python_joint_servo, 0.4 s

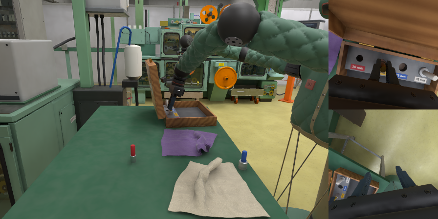R joints 105 85 -93 108 -86 100 -112, 628 -626 195, 0 0 -100, -70 -71 0, 66. L joints 109 0 -114 90 92 -67 95, 754 -249 72, 29 3 -96, 10 -99 0, 15. Torso joints 551. Base. Camera 838 861 414, -5 -95 -31, -100 4 2
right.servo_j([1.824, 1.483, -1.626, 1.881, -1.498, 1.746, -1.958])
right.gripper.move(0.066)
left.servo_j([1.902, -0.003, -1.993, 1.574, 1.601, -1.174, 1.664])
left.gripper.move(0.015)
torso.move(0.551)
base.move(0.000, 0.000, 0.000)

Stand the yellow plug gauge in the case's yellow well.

left.servo_j([1.895, -0.004, -1.996, 1.575, 1.595, -1.171, 1.668])
left.gripper.move(0.000)
